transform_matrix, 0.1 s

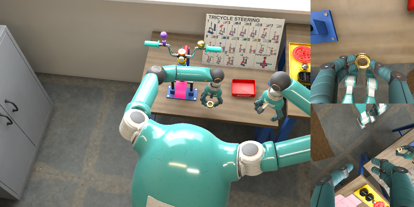R 322 -260 402, 0 0 -100, 46 89 0, 43, tips 0 -31 146, 12 29 146, -12 29 146. L 506 7 67, -9 5 -99, 3 -100 -5, 29, tips 0 25 145, 12 -22 146, -12 -20 146. Base. Camera -487 -148 1704, 47 23 -85, 33 -94 -7
right matrix: -0.890 0.456 -0.001 0.322 0.456 0.890 -0.003 -0.260 -0.001 -0.003 -1.000 0.402; gripper: 0.043; thumb: 0.000 -0.031 0.146; index: 0.012 0.029 0.146; middle: -0.012 0.029 0.146
left matrix: 0.995 0.027 -0.094 0.506 0.032 -0.998 0.051 0.007 -0.092 -0.053 -0.994 0.067; gripper: 0.029; thumb: 0.000 0.025 0.145; index: 0.012 -0.022 0.146; middle: -0.012 -0.020 0.146
base: 0.000 0.000 0.000

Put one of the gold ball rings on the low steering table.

right matrix: -0.890 0.456 -0.001 0.322 0.456 0.890 -0.002 -0.260 0.000 -0.003 -1.000 0.402; index: 0.012 0.030 0.147; middle: -0.012 0.030 0.147
left matrix: 0.996 0.027 -0.087 0.516 0.031 -0.998 0.046 0.004 -0.086 -0.049 -0.995 0.036; gripper: 0.014; thumb: 0.000 0.018 0.144; index: 0.012 -0.014 0.143; middle: -0.012 -0.016 0.145
